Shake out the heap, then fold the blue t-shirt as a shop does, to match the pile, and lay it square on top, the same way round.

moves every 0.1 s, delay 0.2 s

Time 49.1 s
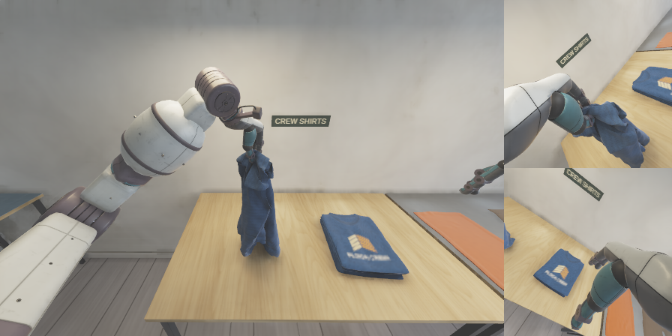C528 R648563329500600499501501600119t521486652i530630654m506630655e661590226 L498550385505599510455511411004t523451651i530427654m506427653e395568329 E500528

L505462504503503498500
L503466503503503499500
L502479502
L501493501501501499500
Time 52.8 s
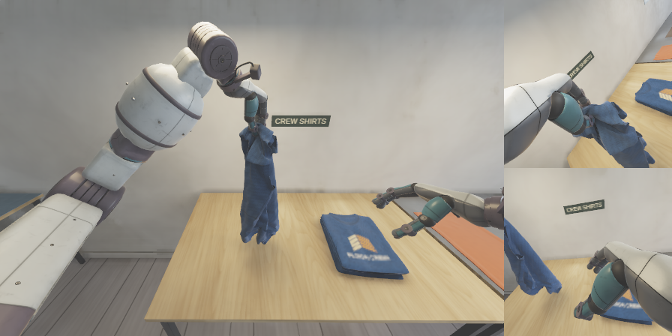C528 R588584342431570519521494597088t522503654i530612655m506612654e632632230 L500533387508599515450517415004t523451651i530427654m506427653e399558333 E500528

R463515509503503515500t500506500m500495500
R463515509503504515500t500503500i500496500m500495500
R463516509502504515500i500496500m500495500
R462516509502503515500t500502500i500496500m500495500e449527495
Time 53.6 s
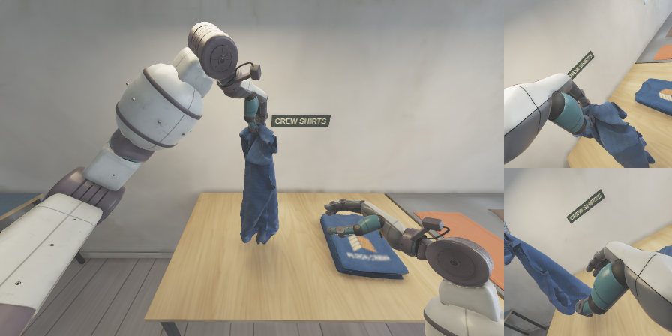C528 R553596351410532530532501595069t522512654i530602655m506600655e591657226 L500533387508599515450517415004t523451651i530427654m506427653e399558332 E500528

R461515511502503514500t500503500e478506480
R462517511501503514500t500503500i500496500m500497500e488503479
R463517511501503515500t500504500e495501481
R465516511501503514500t500504500e501499485
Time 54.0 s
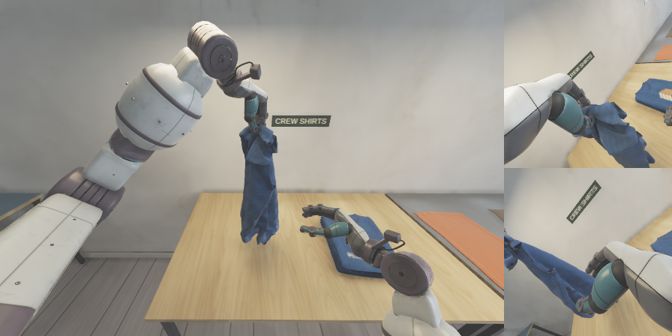C528 R538601356407513533534506594063t522515654i530598655m506598655e578661219 L500533387508599515450517415004t523451651i530427654m506427653e399558333 E500528

R478510507501502509500t500500499e502499491
Rt500504499i500496499m500498499
Rt499501500i501500500m500499500
Rt500502500i500499500
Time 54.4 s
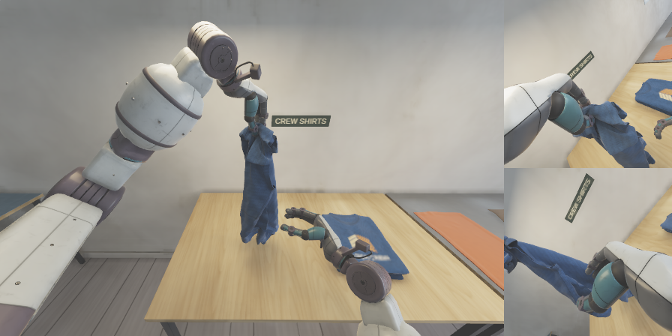C528 R528605359407500536536509593058t522518653i529596655m506596654e578661215 L500532387508599515450517415004t523451651i530427654m506427653e399558332 E500528

Ri500502500m500501500
R500500500t500501500
Ri500501500
hold
hold
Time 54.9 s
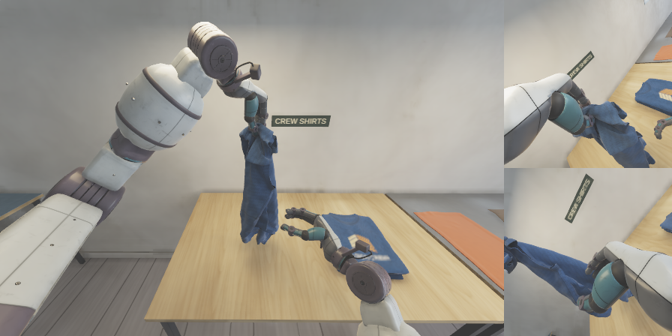C528 R528605359407500536536509593056t522520653i530596655m506596654e578661215 L500533387508599515450517415004t523451651i530427654m506427653e399558333 E500528

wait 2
R497505500498500504500t500502500i500497500m500498500
R494509501496501508500t500504500i500498500m500499500e493501493
R492510501495501510500t500512499i500493499m500497500e492501492
R492509501495501510500t500502500i500498500e496500493
R492509501495501510500t500503500i500496500m500496500e501499494
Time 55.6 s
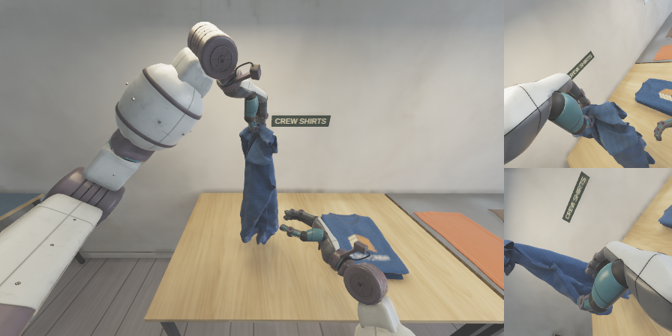C528 R527607359407494537536515592052t522522653i530594655m506595654e576661213 L500533387508599515450517415004t523451651i530427654m506427653e399558332 E500528

R492508502495501509500t500501500i500497500m500496500e505499496
R491506502495501509500t500503500i500496500m500496500e504499498
R491505502495501510500t500503500i500496500m500496500e500500498
R491504503495501510500t500503500i500496500m500496500e491502498
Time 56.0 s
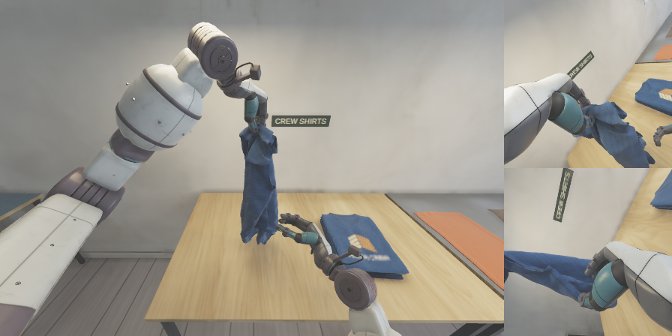C528 R523610360409484539534528590042t522527653i530589654m506591654e577661211 L500533387508599515450517415004t523451651i530427654m506427653e399558333 E500528

R490503503496501509500t500503500i500496500m500496500e489502499
R489501503497501507500t500503500i500497500m500496500e493501501
R490501503497501504500t500501500i500499500m500501500e495501503
R491500504498500502500t500508499i500495499m500498500e496502505
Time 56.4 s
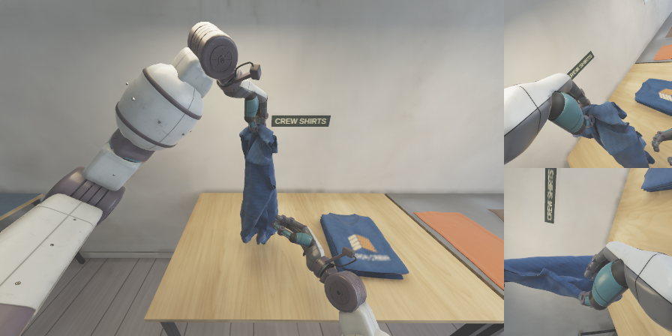C528 R519611362413474541530538587034t522531653i530584654m506586654e574662211 L500532387508598515450517415004t523451651i530427654m506427653e399558333 E500528

R490498505t499501500i500499500e498502507
R489497505t500502500i500499500m500499500e499501509
R489496505t500506499i500496500m500498500e499501509
R488495506t500499500i500501500e502500511
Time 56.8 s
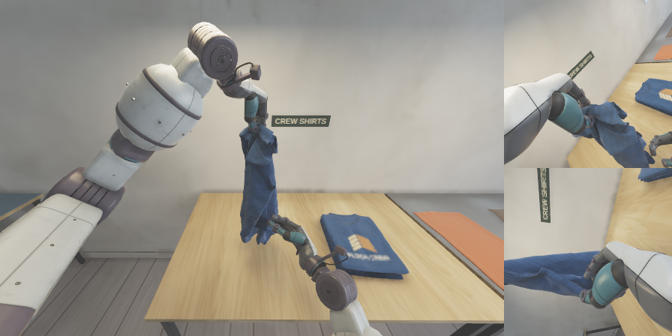C528 R514610363414472542529541587027t522535653i530581654m506584654e572662214 L500533387508599515450517415004t523451651i530427654m506427653e399558333 E500528

R489494506t500502500i500499500m500499500e505500512
R494496504t500496501i500503501e504500508
Re502500502
R500499500
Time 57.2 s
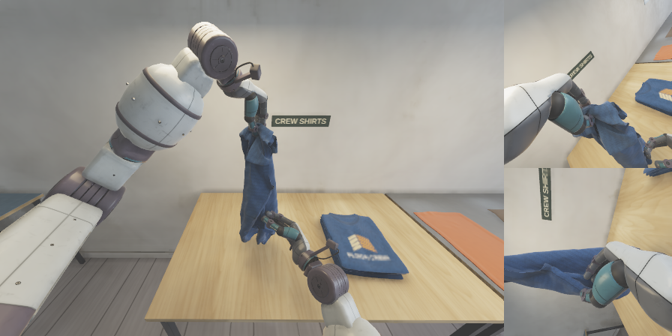C528 R510608366414472542529541587025t522536653i530581654m506583654e574662218 L500532387508598515450517415004t523451651i530427654m506427653e399558333 E500528

hold
hold
hold
hold
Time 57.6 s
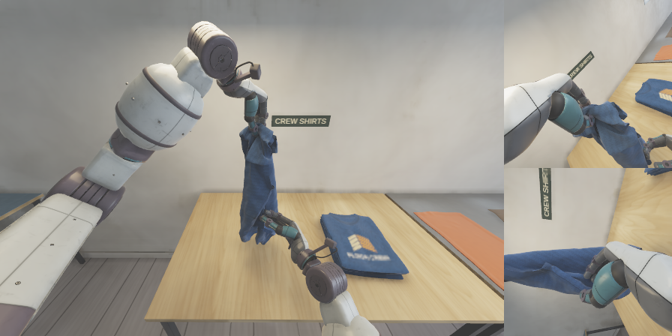C528 R509608366414472542529541586028t522534653i530582655m506583654e574662219 L500533387508599515450517415004t523451651i530427654m506427653e399558333 E500528

hold
hold
hold
hold
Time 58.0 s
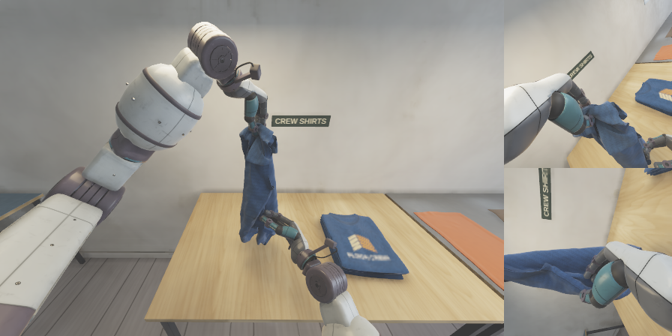C528 R509608366414472542529541586028t522534653i530582655m506583654e574662218 L500533387508599515450517415004t523451651i530427654m506427653e399558332 E500528

hold
hold
hold
hold
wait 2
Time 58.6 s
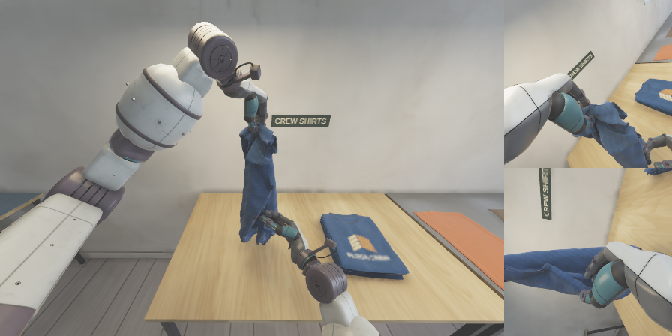C528 R509608366414472542529541586028t522534653i530582655m506583654e574662218 L500533387508599515450517415004t523451651i530427654m506427653e399558333 E500528

R495498501e499500503
R491496502t500499500i500501500e498501506
R489496503e498501507
R489497503i500500499e498501507
R490495504i500499500e498500508
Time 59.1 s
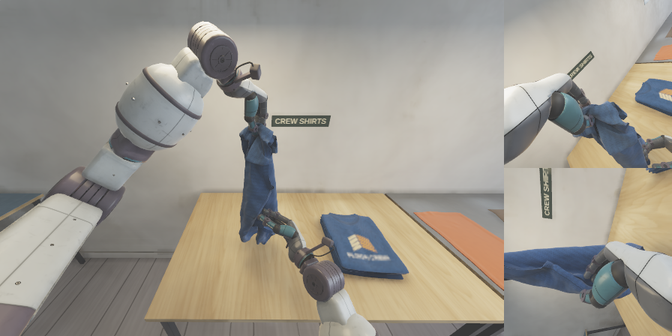C528 R506607367414472542529541586029t522534653i530583655m506583654e573662221 L500533387508599515450517415004t523451651i530427654m506427653e399558333 E500528

R490496504t500501500m500499500e498500509
R490496504t500503500i500499500m499500500e499500509
R490498505t500507499i500496499m500499500e499501509
R489497506t500499500i500499500m500501501e498500510
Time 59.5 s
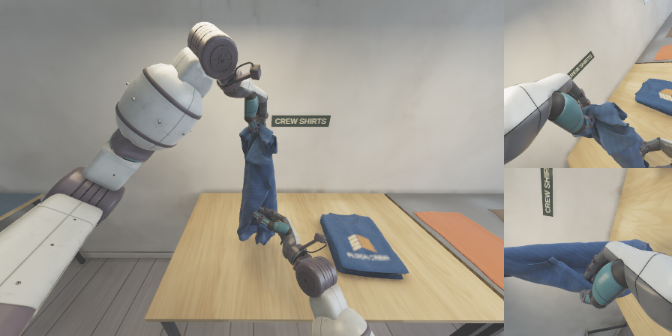C528 R501605369414472542529541586027t522535653i530582655m506583654e572662225 L500533387508599515450517415004t523451651i530427654m506427653e399558333 E500528

R490497505t500498500m500499500e498500510
R494497503m500499500e500500506
R498501501500500500500e500500501
R501499500
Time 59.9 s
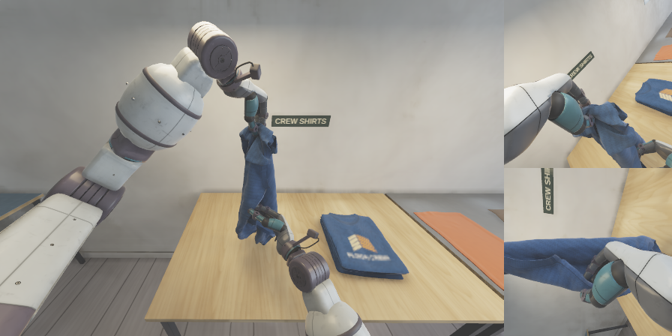C528 R498605371414472542529541586027t521535653i530581655m506582654e572662228 L500533387508599515450517415004t523451651i530427654m506427653e399558333 E500528

Rt500501500i500498500m500499500
Rt500501500i500499500m500501500
Rt500506499i500495499m500499500
Rt500501500i500498500
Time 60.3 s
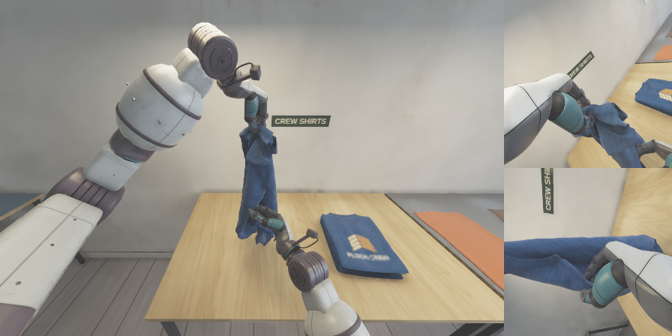C528 R498604371414472542529541587025t522535653i530580655m506582654e572662228 L500533388508599515450517415004t523451651i530427654m506427653e399558333 E500528

Rt500501500m500499500
Rt500506499i500495499m500498500
Rt501514497i500490497m500495499
Rt502522493i500485495m500492497
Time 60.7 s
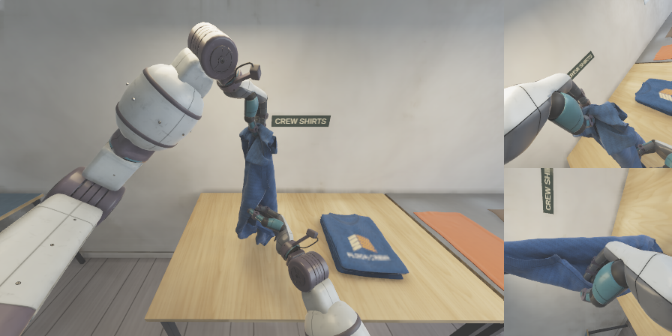C528 R498604371414472542529541587017t522540652i530575654m506580654e572662228 L500533388508599515450517415004t523451651i530427654m506427653e399558333 E500528

Rt502520493i500487495m500492497
Ri500491497m500494498
Ri500490497
Rt502513495m500498500
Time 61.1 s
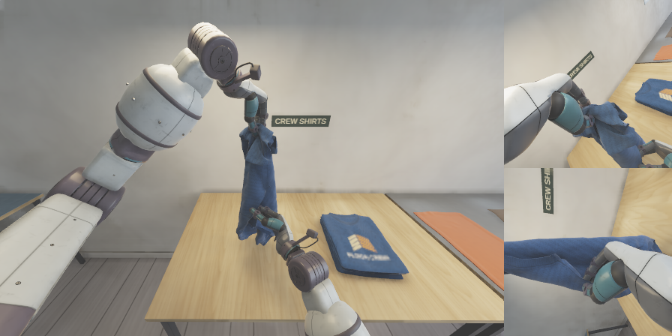C528 R498604371414472542529541587000t522551650i530569652m506571651e572662228 L500533388508599515450517415004t523451651i530427654m506427653e399558333 E500528

Rt502514495i499489496m500498500
Rt502515495i499488496m500497500
hold
Rt502515494i499486495m500497499
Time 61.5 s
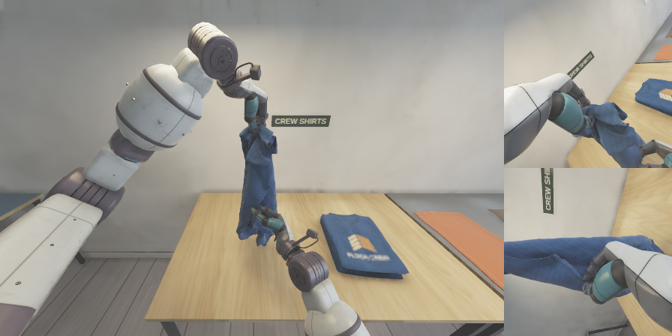C528 R498604371414472542529541587000t522551650i530569653m506570652e572662228 L500533388508599515450517415004t523451651i530427654m506427653e399558333 E500528

Rt502516494m500497499
Ri499485495
hold
Rt503517493m500497499
Rt503518493i500485494
hold
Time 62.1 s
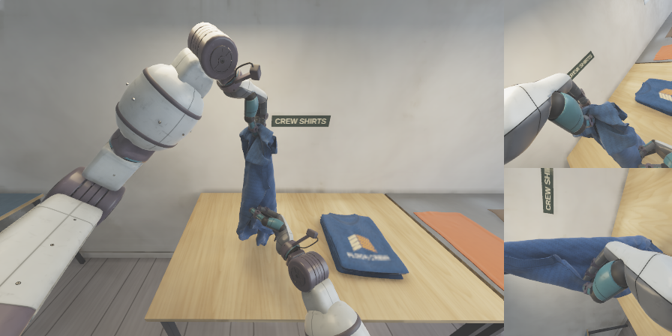C528 R498604371414472542529541587000t521551651i529569654m506567652e572662228 L500533388508599515450517415004t523451651i530427654m506427653e399558333 E500528

Rt503519493m501497499
hold
Ri500484494
hold
Rm500496499
hold
Rt503519492
Ri498484493
Rt502520492
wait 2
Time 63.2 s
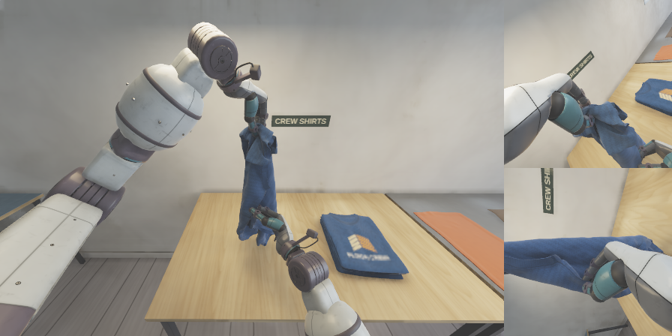C528 R498604371414472542529541587000t521551651i529568654m506567652e572662228 L500533388508599515450517415004t523451651i530427654m506427653e399558333 E500528

hold
Ri501483493m500496498
hold
hold
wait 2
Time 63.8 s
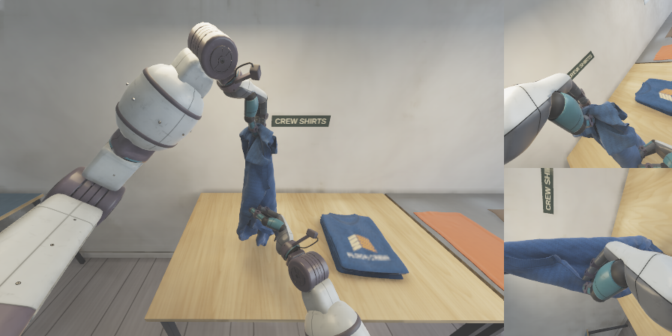C528 R498604371414472542529541587000t521552651i531568654m506567652e572662228 L500533388508599515450517415004t523451651i530427654m506427653e399558333 E500528

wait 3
R501500500500500499500 L499499500
R502499500501499498500
R503498501501499497500 L498500500
R504498501501499496500 L497500500
R504497501501498495500 L496500500500499500500
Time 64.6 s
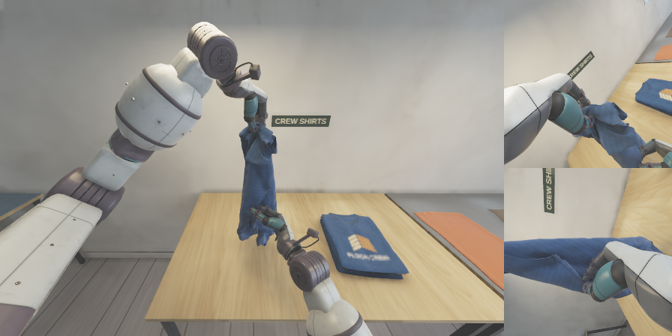C528 R499604371413475541530539587000t521552651i531568654m506567652e574662230 L500533388508599515450517415004t523451651i530427654m506427653e399558332 E500528

R505496501502498493500 L496499500
R507496501502498492500 L495499500
R509496501502497492500 L494500500501499500500
R510494502503496491500 L494500500
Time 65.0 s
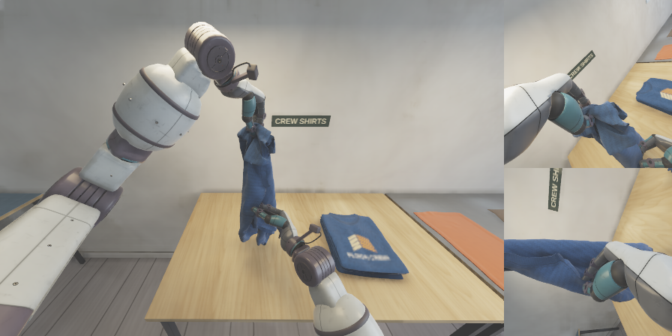C528 R501603371410482539531534589000t521552651i531568654m506567652e583659234 L498533388508599515451517414004t523451651i530427654m506427653e398558332 E500528

R511493502503496490500 L493499501500499500500
R512492502503496489500 L493499501500499499500
R514491502503496488500e543477520 L492499501501499499500
R516489503504496487500e545473521 L491500500501499500500
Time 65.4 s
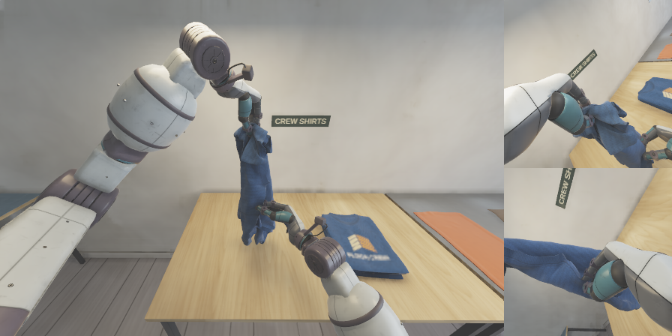C528 R506601372405496532530524592000t521552651i531568654m506567652e598653240 L495533388509598516453519414004t523451651i530427654m506427653e395559331 E500528

R517487504504496487500e545469521 L491499500501499500500
R519485504504495487500e545465521 L491498500501498500500
R521484504504495486500e546461520 L490499500e491499496
R522482504504495485500e544457520 L490501500500499499500e490500495
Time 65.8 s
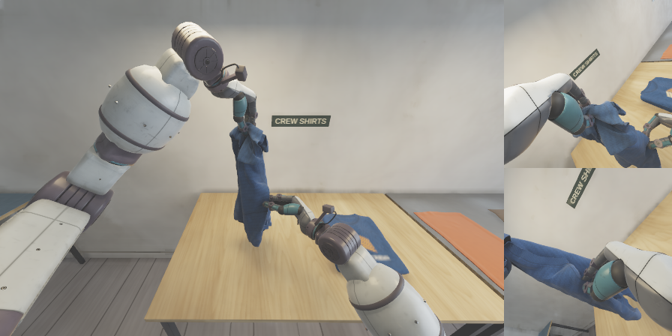C528 R513596373404511527529514595000t521552651i531568654m506567652e617640249 L491532388508598518455520413004t523451651i530427654m506427653e392559329 E500528

R522477505504494485500 L490499501500499499500
R522474506504494484500 L489499501501498500500
R523472507504495484500 L489500501501498500500
R522470507504495484500 L489500500
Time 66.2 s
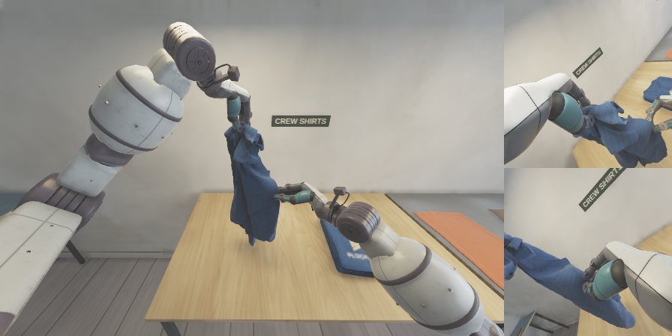C528 R523588375407531521523502597000t521552651i531568654m506567652e636620258 L486532388509598519457521412004t523451651i530427654m506427653e388559327 E500528

R521467507504495484500 L489499500501499499500
R519465508505494484500 L489499500501498499500
R515464508505494485500 L489500500501498500500
R513464509504495485500 L490499501
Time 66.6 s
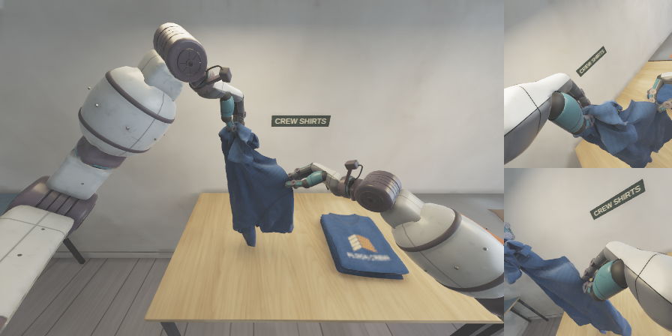C528 R534573379417554517513490599000t521552651i531568654m506567652e646601266 L481532389509598520460522411004t523451651i530427654m506427653e385561325 E500528

R510464508504495485500 L490499501500499500500
R508464509504495485500 L489499501501498499500
R504467508504495485500 L490500500
R502468507504496486500 L490500500501499500500
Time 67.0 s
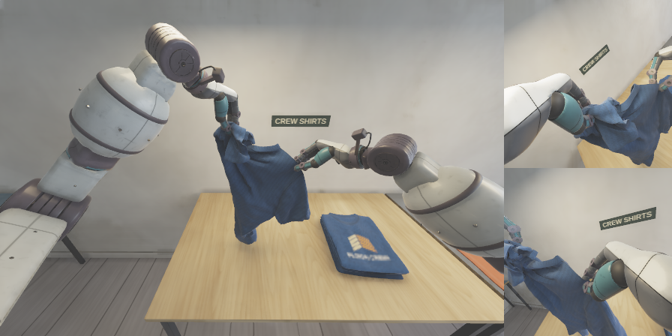C528 R538560382429568514504483598000t521552651i531568654m506567652e647587277 L477532389509597521461523411004t523451651i530427654m506427653e382561323 E500528

R500470506504496487500 L491500500500498500500
R499472506504496487500 L492499500
R498475506503496488500 L492499500501499500500
R497477506503496489500 L492500501
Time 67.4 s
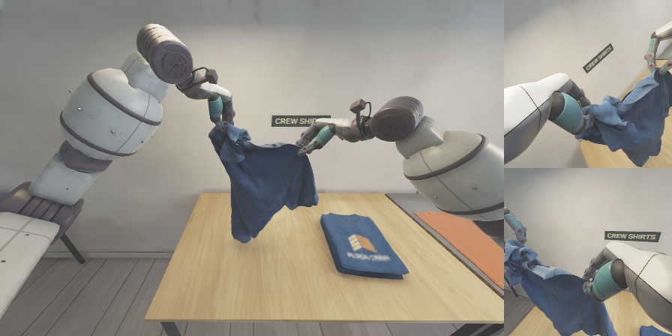C528 R539547385443581515493478597000t521552651i531568654m506567652e644577289 L473532389509597522463524410004t523451651i530427654m506427653e379562322 E500528

R496480505503497489500 L493500500501499500500
R495482504503497490500 L493499500
R496484503503497491500 L494499500
R496486502503498492500 L495499500500499499500
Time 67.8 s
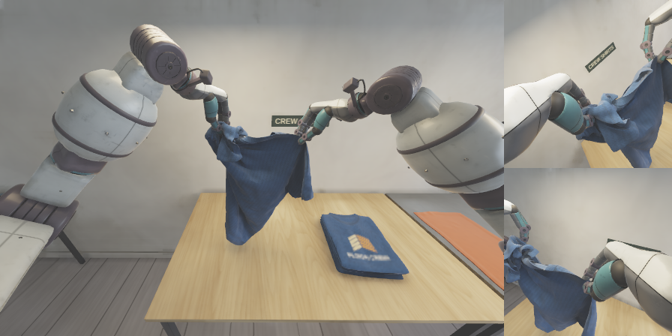C528 R538538388457589516483475595000t521552651i531568654m506567652e639569298 L470532389509597523465525410004t523451651i530427654m506427653e377562320 E500528

R496488502502498494500 L496499500
R497490502502498495500 L496499500501499500500
R497493502501498495500 L497500500
R498494501501499496500 L498500500
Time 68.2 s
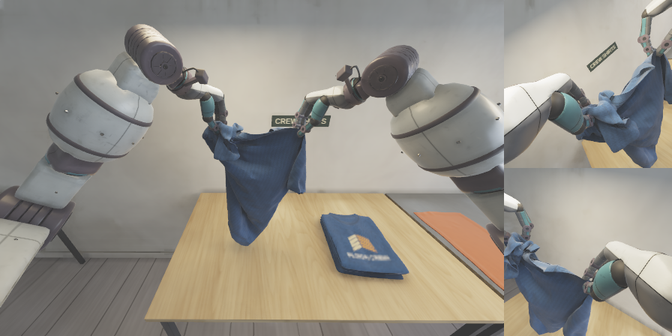C528 R537533389466592517477474594000t521552651i531568654m506567652e636564303 L468532390509597524466526409004t523451651i530427654m506427653e376562319 E500528

R498496501501500498500 L498499500
R499498500501500499500
L500500500
R501499500
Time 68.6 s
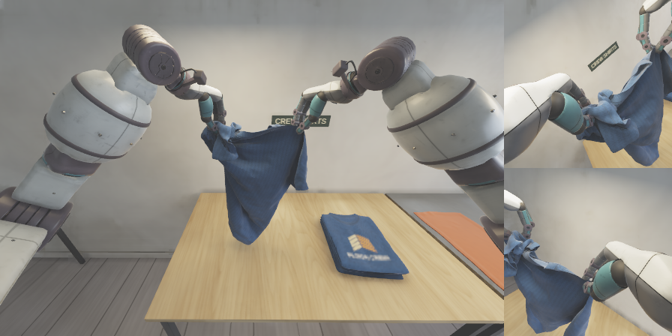C528 R536532389468593518476474594000t521552651i531568654m506567652e634562305 L467532390509597524466526410004t523451651i530427654m506427653e375563319 E500528

hold
hold
hold
hold
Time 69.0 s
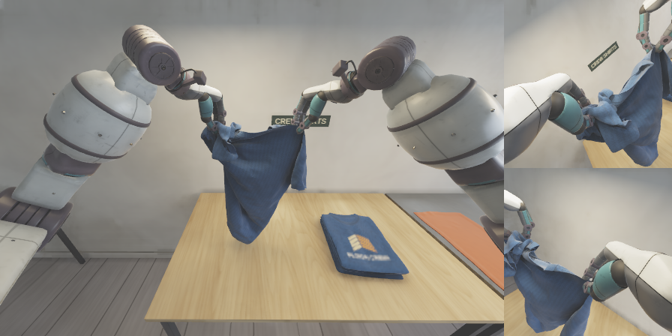C528 R536532389468593518476474594000t521552651i531568654m506567652e634562305 L467532390509597524466526410004t523451651i530427654m506427653e375563319 E500528

hold
hold
hold
hold
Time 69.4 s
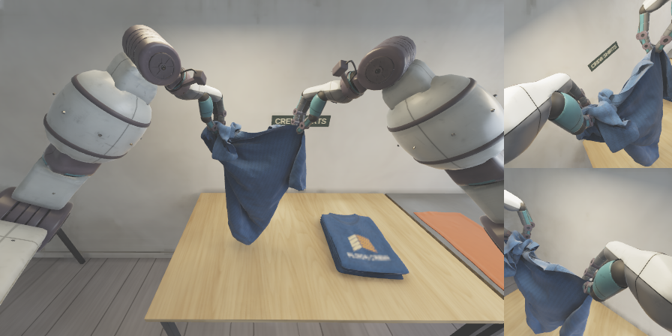C528 R536532389468593518476474594000t521552651i531568654m506567652e634562305 L467532390509597524466526410004t523451651i530427654m506427653e375563319 E500528

hold
hold
hold
hold
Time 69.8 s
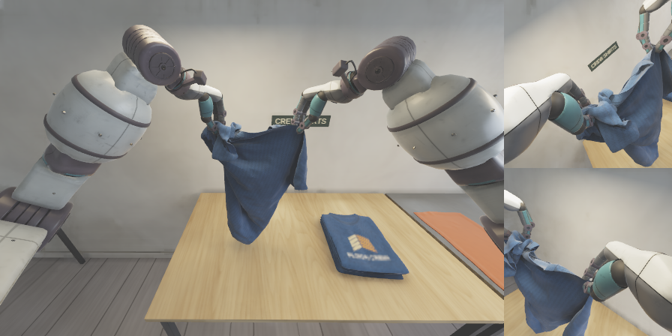C528 R536532389468593518476474594000t521552651i531568654m506567652e634562305 L467532390509597524466526410004t523451651i530427654m506427653e375563319 E500528

hold
hold
hold
hold
